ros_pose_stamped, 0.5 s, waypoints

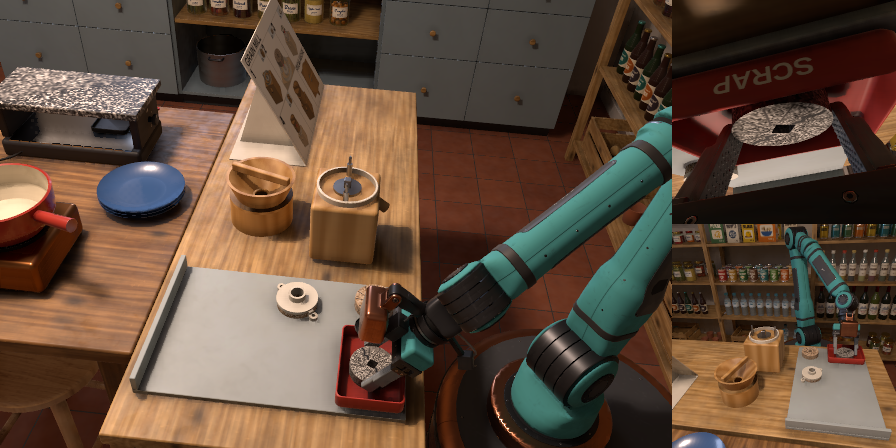R 411 280 36, 58 15 -80, -26 97 0, 74. Camera 289 908 860, 23 -73 -64, -94 -35 5
pose: {position: {x: 0.4109, y: 0.2801, z: 0.0357}, orientation: {x: -0.123, y: 0.941, z: 0.041, w: 0.311}}
gripper: {position: 0.0739}

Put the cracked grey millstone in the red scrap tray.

pose: {position: {x: 0.4108, y: 0.2798, z: 0.0357}, orientation: {x: -0.123, y: 0.942, z: 0.042, w: 0.311}}
gripper: {position: 0.0879}
